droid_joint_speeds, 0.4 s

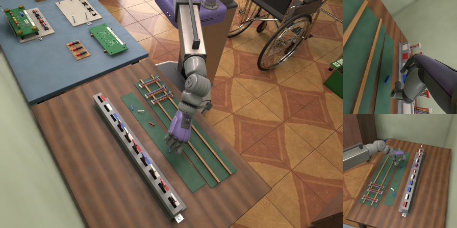R joints -68 84 241 -32 -47 7, 434 747 852, 44 -15 -88, 39 92 4, 11, tips 17 26 104, 17 69 105, 6 36 86, -9 32 78, -18 32 70. Torso joints 607. Base. Camera 651 1084 1593, -30 -50 -81, -90 43 7

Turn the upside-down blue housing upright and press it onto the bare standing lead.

[0.17, 0.00, 0.005, 0.77, 0.06, -0.13, 0.88, 0.000, 0.000, 0.000, 0.000, 0.000, 0.000, 0.000, 0.000, 0.000, 0.000, 0.000, 0.000, 0.000, 0.000, 0.000, 0.000, 0.000, 0.000, 0.000]
